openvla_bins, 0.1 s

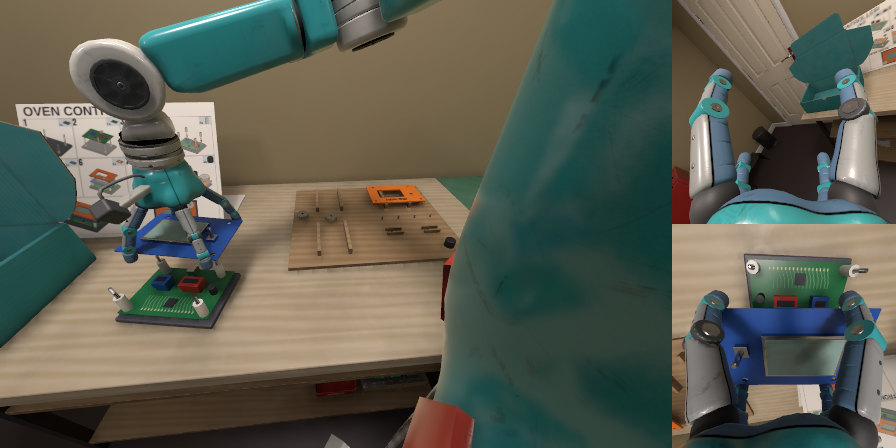R -237 19 363, -8 79 61, -67 -49 55, 126, tips 0 -76 121, 76 0 121, 0 76 121, -76 0 121. L -453 136 -230, -60 -41 68, 78 -50 39, 126, tips 0 73 123, 73 0 123, 0 -73 123, -73 0 123. Base. Head -55 36. Camera 343, 0 -81 -59

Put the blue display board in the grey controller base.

122 138 125 128 131 125 251 128 128 128 129 127 128 128 128 128 129 127 128 128 128 128 128 128 128 255 128 128 128 128 128 128 128 128 128 128 128 128 128 128 128 128 128
